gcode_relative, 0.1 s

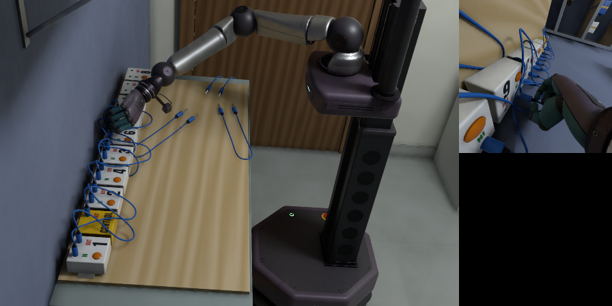R 763 229 106, 88 18 -44, -20 98 0, 0, tips 18 35 106, 18 57 108, 6 43 74, -10 40 66, -22 39 59. Base. Camera 455 1613 1111, -4 -79 -61, -100 -1 7

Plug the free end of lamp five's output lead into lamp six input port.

G91 G1 X0.0 Y0.0 Z0.0 A0.0 B0.0 C0.0 S2.0
M100 (thumb) 1.0 -0.6 0.0
M100 (index) 0.8 -1.7 0.1
